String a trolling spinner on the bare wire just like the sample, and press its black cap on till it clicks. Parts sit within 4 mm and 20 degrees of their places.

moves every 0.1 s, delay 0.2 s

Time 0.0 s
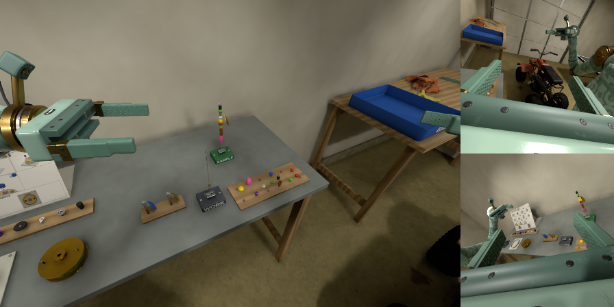C541 R575539314415508553552537577110e614595244 L466544317598508516517489402110e389584256

hold
B502498501
B508493503
B516488507
B522483509
R501501503 B525480510
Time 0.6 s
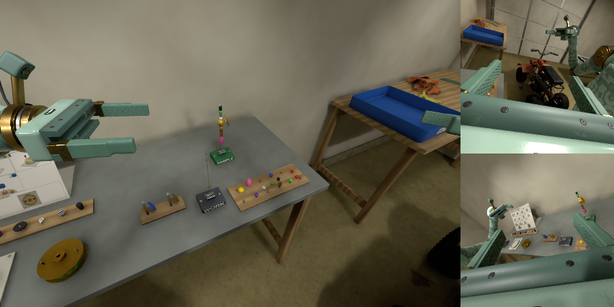C541 R575539314416508553552537577110e614595244 L466544318598507516517490402110e389584257

B524480510
B521483510
B516487507
B508493503
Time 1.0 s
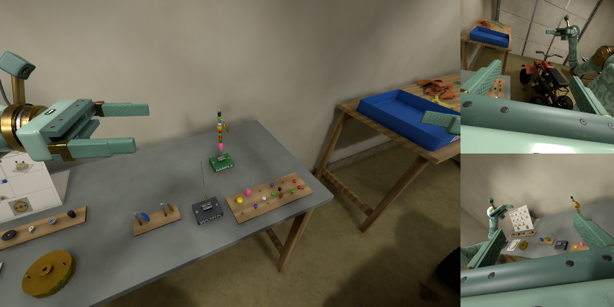C541 R575540314415508553552538577110e614595244 L466544318598508516517489402110e389584256

hold
hold
hold
hold
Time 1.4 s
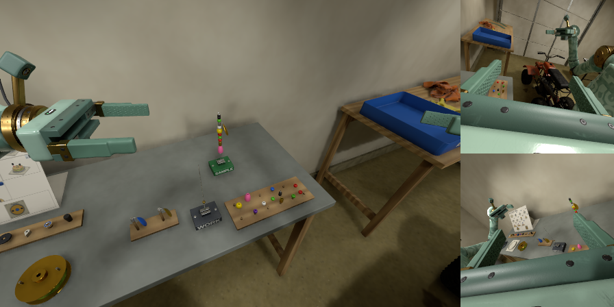C541 R575540314415508553552537577110e614595244 L466544318598508516517489402110e389584256

hold
hold
L500499498
hold
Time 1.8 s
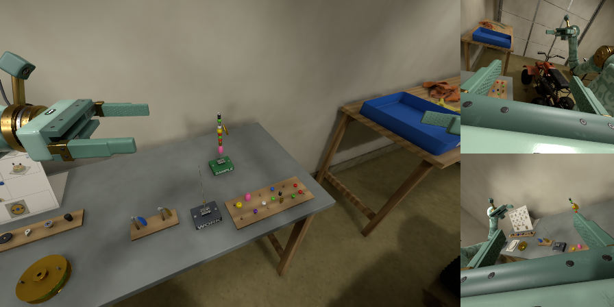C541 R575540314416508553552537577110e614595244 L466544318598508516517489402110e389584256

hold
R496502505499501499460 L497505501499499502460
R491505510498501497460 L492512502498498505460
R483511519496502494460 L484523504497496509460
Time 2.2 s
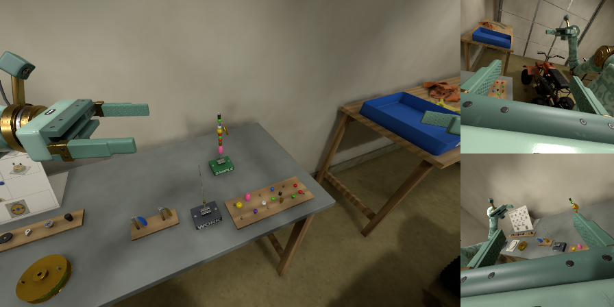C541 R575540314416508553552537577108e614595244 L466544317598508517517489402110e389584256

R476517528495504491463 L478533507495494512460
R470523533493505489500 L475539509494493514500
R467527535492506488500 L473540508494492515500
R467531535492507488500 L473541508494492516500
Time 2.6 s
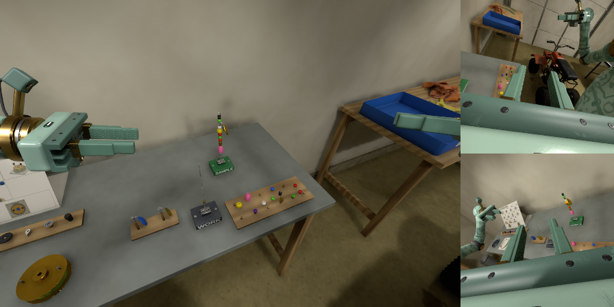C541 R567545323419520555558537572033e617592247 L458555320595522522526487404034e384582252

R467533534492507488500 L473541508494493516500
R467536531492506487500e512469532 L472541508494493516500
R468538528492506487500e508468536 L471540508494492516500
R469540525492506488500e502471538 L472539507494492516500
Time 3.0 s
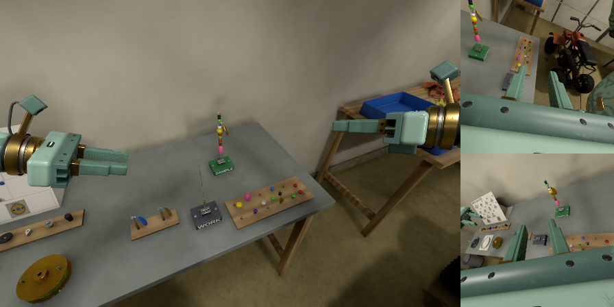C541 R551561340431543558572533561033e625578260 L445575324583548530540486410034e377576245

R471541523492506488500e491485541 L472538507494493515500
R473543521492506488500e479504541 L472539507494493515500
R472546519493506488500 L471540507494492516500
R472548516493506488500 L471539507494492516500
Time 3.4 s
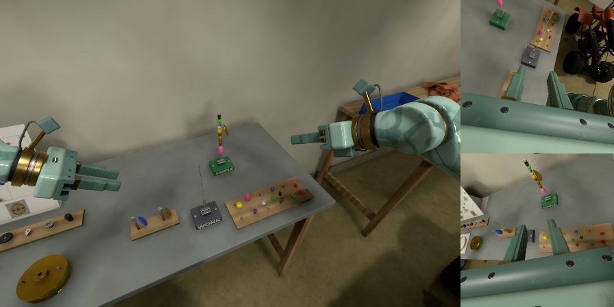C541 R539579350445561557582526551033e622572276 L433592327566567533553489416034e375573243

R473548513492506488500 L471539506494492516500
R474549511492505488500 L472537506494493516500
R474551509492505488500e466509527 L474534506495493515500
R474552506493505488500e473491531 L480527504496495511500
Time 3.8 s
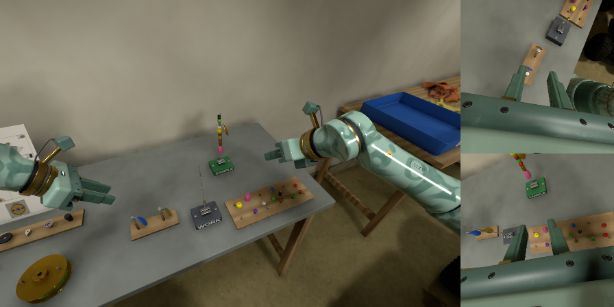C541 R529597355459573554589517543033e611578287 L422607329548581533562494422034e374572243

R476552505493505489500e476479534 L486518502497497507500
R481548503494505490500e475480530 L493508501499498504500
R484543501494504491500e472489523
R488531500496503494500e477496515
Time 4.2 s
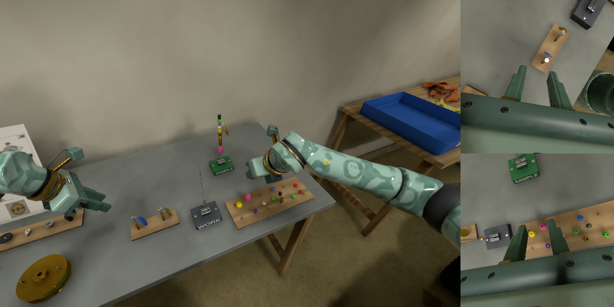C541 R519619358476584548593506535033e599576299 L415617331534589531568499426034e375572245

R492520500498502496500e484499509
R497509499499501498500
hold
R500500499
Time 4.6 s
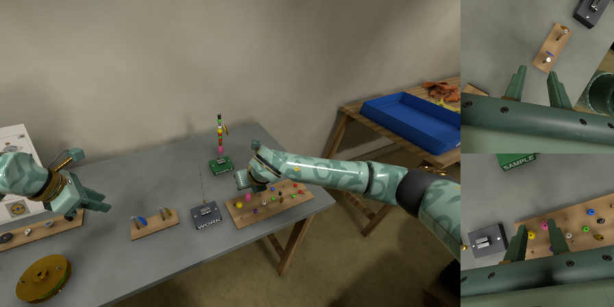C541 R515631359485588545595500531033e590574307 L415617331533589531568500427034e375572245

hold
R500500500
R501503501
R502509502
R504518503
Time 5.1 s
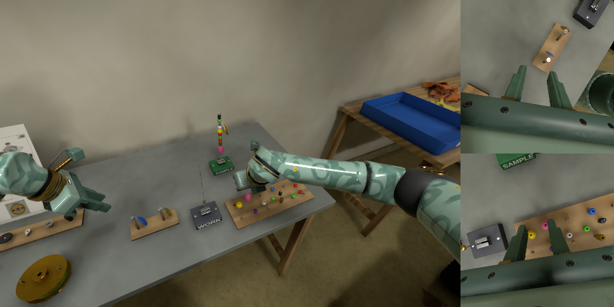C541 R515632359485588545595500531033e589574307 L415617331533589531568500427034e375572245

R505524505
R505527505
R504527504e496508497
R502522501e496505498
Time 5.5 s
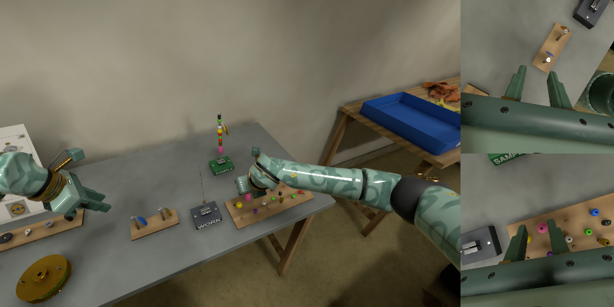C541 R516640360485588545595500531033e588577305 L415617331533589531568500427034e375572245

R501515500e497504499
R500511499e497504499
R500510500e497503499
R500505500
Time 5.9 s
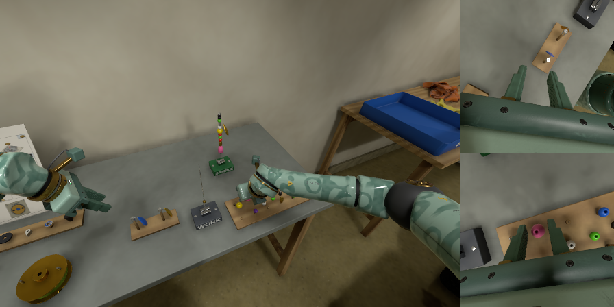C541 R517649361485588545595500532033e586580304 L415617331533589531568500427034e375572245

hold
hold
R500499500500500500484
hold
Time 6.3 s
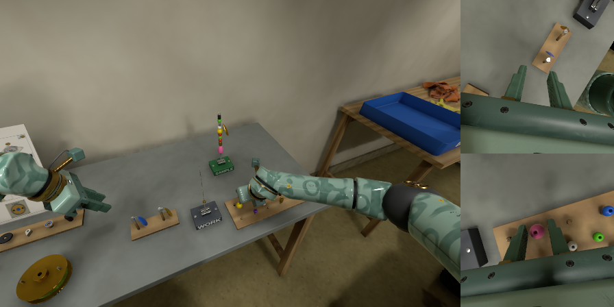C541 R517651361485588545595500531033e586581304 L415617331533589531568500427034e375572245

hold
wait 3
R500494499
R500486499
R500473499
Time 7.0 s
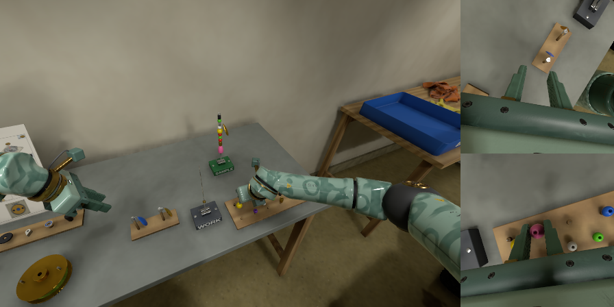C541 R517651361485588545595500531022e586581304 L415617331533589531568500427034e375572245

R498462498
R493454494500497500500
R487450491500494500500
R484448489499493500500
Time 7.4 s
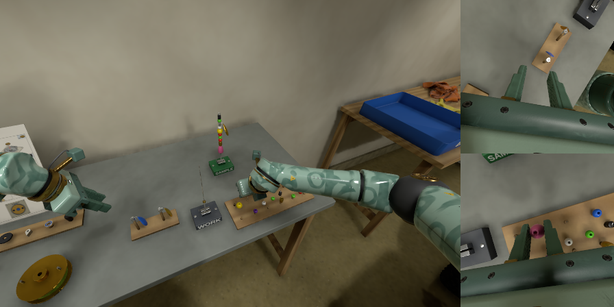C541 R517640361485588545595500531022e588576306 L415617331533589531568500427034e375572245

R482448488499493500500
R481448487500492499500
R480449486500492499500
R478450485500492500500
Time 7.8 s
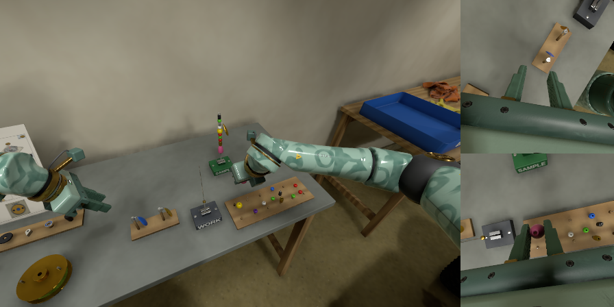C541 R510619357481588543592500540022e589566310 L415617331533589531568500427034e375572245

R476453483500492500500
R471458480500493500500
R467465477500494500500
R464479475
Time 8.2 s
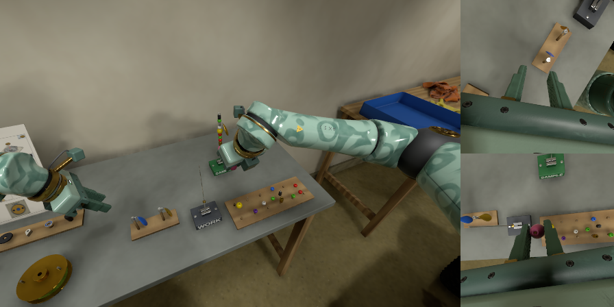C541 R501598351477588541587500550022e584556315 L415617331533589531568500427034e375572245

R466491476e468486509
R475499483e476488506
R485501489e485492503
R493500495
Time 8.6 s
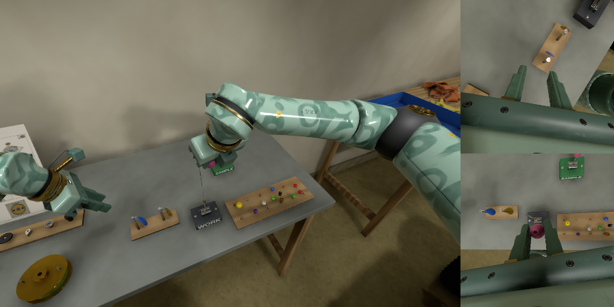C541 R485588340475588540584499554022e570547320 L415617331533589531568500427034e375572245

hold
R500500499
hold
hold
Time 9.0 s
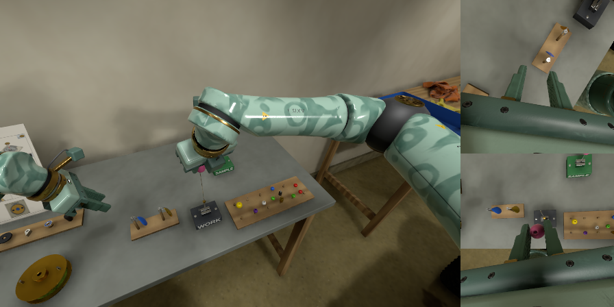C541 R482588338474588540584500554022e568546320 L415617331533589531568500427034e375572245

R499500503
R498501508
R496502514
R495502518
R496501515
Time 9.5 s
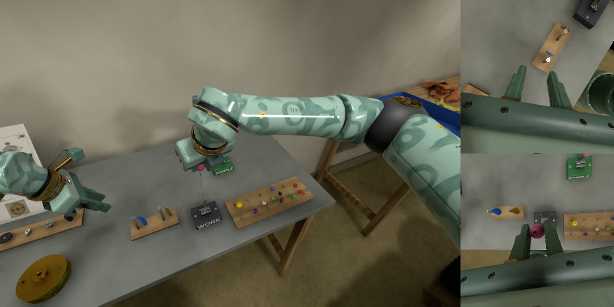C541 R481589342475588540584500554022e567547320 L415617331533589531568500427034e375572245

R497501510
R499500505
hold
hold
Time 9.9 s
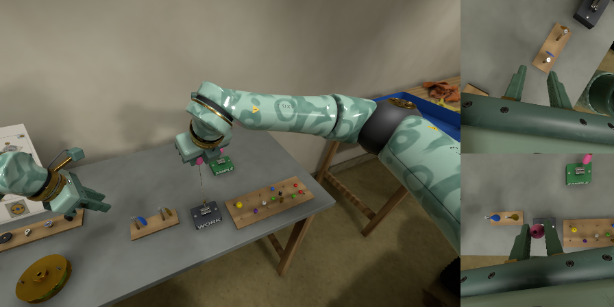C541 R480590346474588540584500554022e566547320 L415617331533589531568500427034e375572245

hold
hold
hold
R500499499
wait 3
R500501499
R500503499
R500505500
R500505500
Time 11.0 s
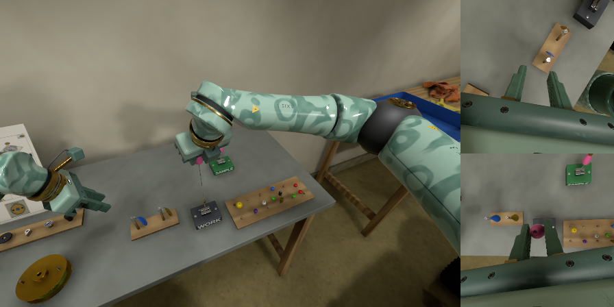C541 R480590346474588540584500554022e566548320 L415617331533589531568500427034e375572245

R501505500
R501505499
R500505499
hold
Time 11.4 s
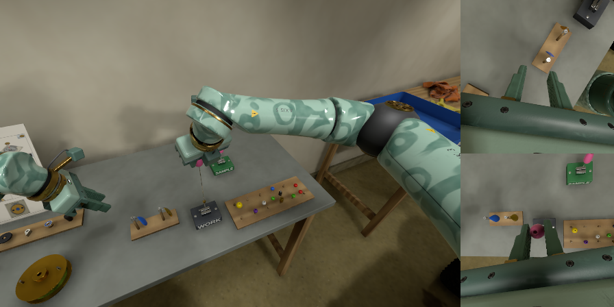C541 R480592346474588540584500554022e566549320 L415617331533589531568500427034e375572245

R500500500
hold
hold
R500504499
R500511499
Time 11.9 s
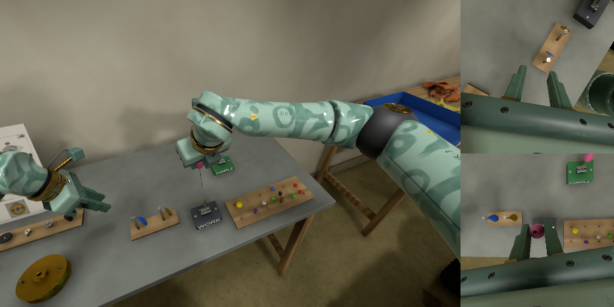C541 R480593346474588540584500554022e566549320 L415617331533589531568500427034e375572245

R500521500
R500528500e501509498
R500533500e500510498
R500534499
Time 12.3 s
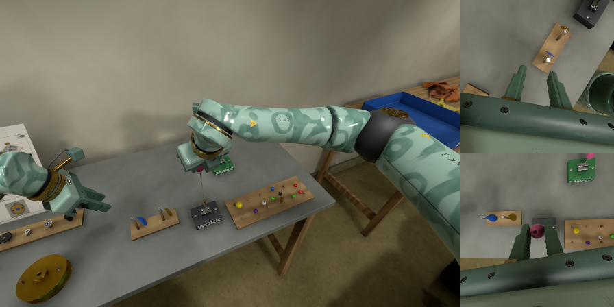C541 R480598346475588540584500554022e566552320 L415617331533589531568500427034e375572245

R500535499
R500534500e500516496
R500533500e498510497
R501531500500500500500e497511497
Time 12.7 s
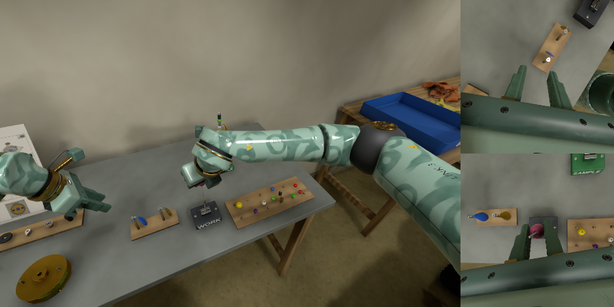C541 R480613346475588540584500554022e565559319 L415617331533589531568500427034e375572245

R501524499e498511497
R500516499500500500513
R500506499
R500502499
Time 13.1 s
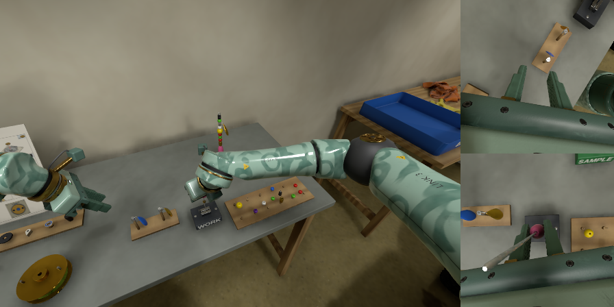C541 R480626347475588539584500555022e564564317 L415617331533589531568500427034e375572245

hold
R500499500
hold
hold
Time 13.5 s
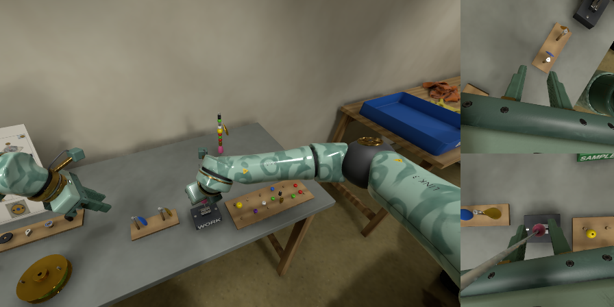C541 R480628346475588540584500555035e564565317 L415617331533589531568500427034e375572245

hold
R503499495
R507500490
R515500482
R524501476499501500488
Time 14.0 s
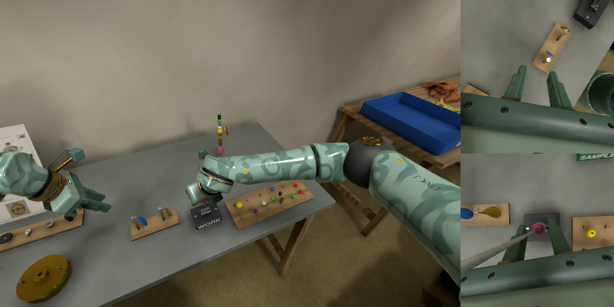C541 R481628345474588540584500555035e565565317 L415617331533589531568500427034e375572245

R535502476499502500500
R543504484500504500500
R547506499500505500500
R549508513499506499500
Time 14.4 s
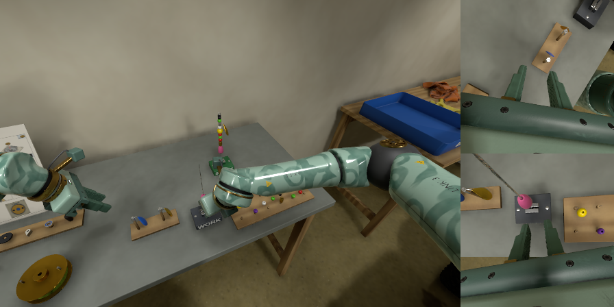C541 R492628336475588540585500553023e574565316 L415617331533589531568500427034e375572245

R548508521499507499500
R547507523499507500500
R547507523499507500500e532494485
R548507523500507499500e528492486
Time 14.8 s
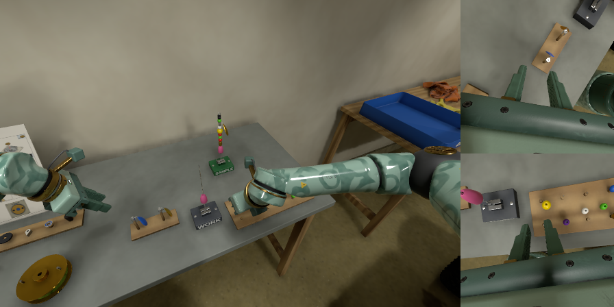C541 R512631341479589541589500545023e591564310 L415617331533589531568500427034e375572245

R546507523500507499500e525493486
R545507522500507500500e522495485
R542507520500506500500
R536505517500505500500
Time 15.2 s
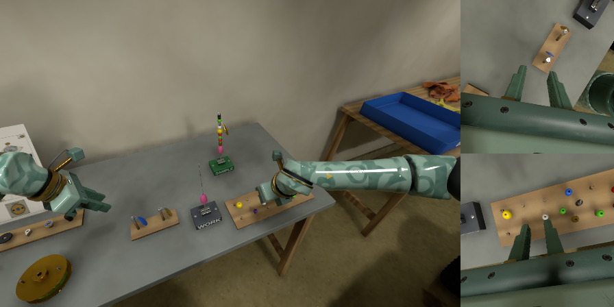C541 R535635352484589542594500535023e606561302 L415617331533589531568500427034e375572245

R526504512500504500500
R515502508500503500500
R507501503
hold
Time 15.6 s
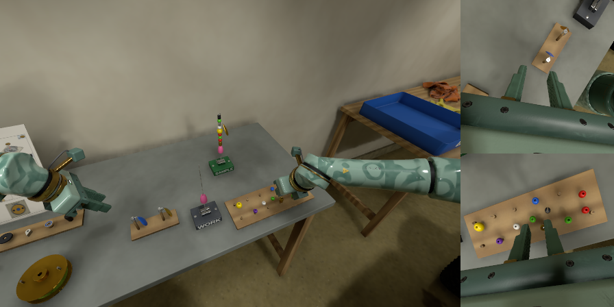C541 R546637357486589543596501529023e609561299 L415617331533589531568500427034e375572245

hold
hold
R499504500
R500510500
R500519499
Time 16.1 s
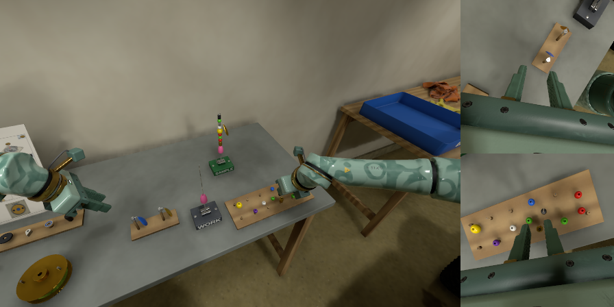C541 R547637358487589543596500529023e610561298 L415617331533589531568500427034e375572245

R500524499
R500521499
R500515500
R500511500
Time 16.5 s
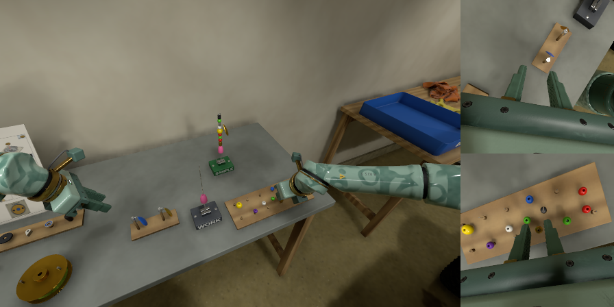C541 R547645358487589543596500529023e608564298 L415617331533589531568500427034e375572245

R500508500
R500505499
hold
hold
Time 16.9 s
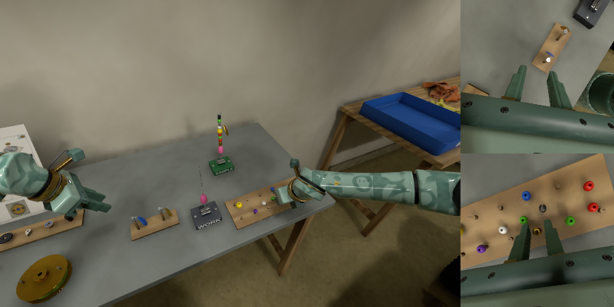C541 R547650358487589543596500529023e607568298 L415617331533589531568500427034e375572245

R500499500500500500486
hold
hold
hold
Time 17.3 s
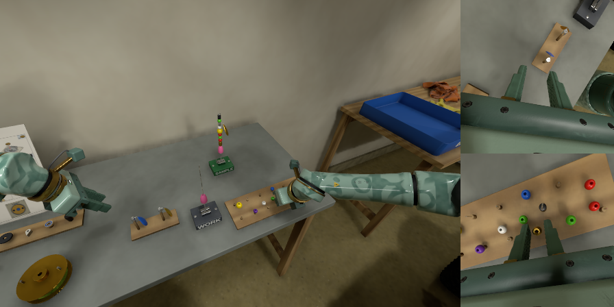C541 R547651358487589543596500529013e607568298 L415617331533589531568500427034e375572245

hold
R500499500500500500496
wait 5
R500493499
R500485499
R498472499e505484503
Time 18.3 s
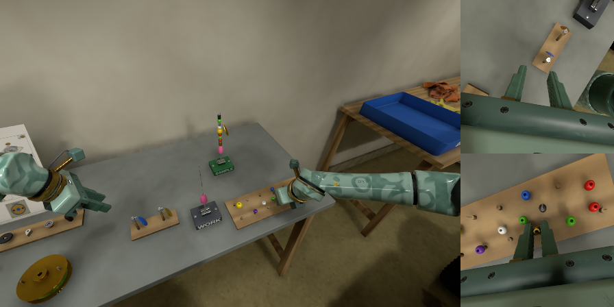C541 R547650358487589543596500529013e607567298 L415617331533589531568500427034e375572245

R493461498500499500500
R481455496500497499500
R470454494500494499500
R463455493499493500500
